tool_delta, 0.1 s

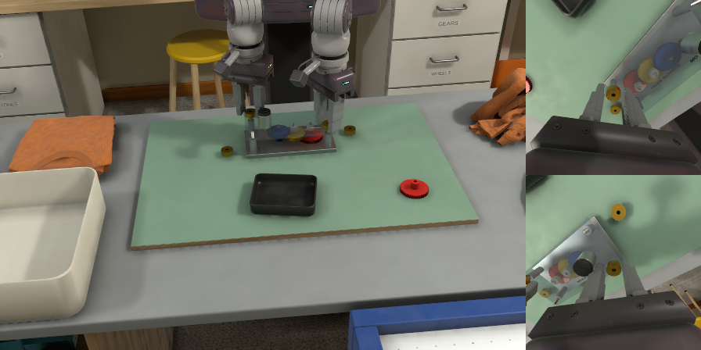R -56 651 1121, 0 100 0, -94 0 35, 32. L 104 652 1060, 0 100 0, -54 0 84, 32. Base. Camera 1493, -3 59 80, 100 5 0

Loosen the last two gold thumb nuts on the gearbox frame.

R500501500500500514506 L500500499500500514506 B500500500
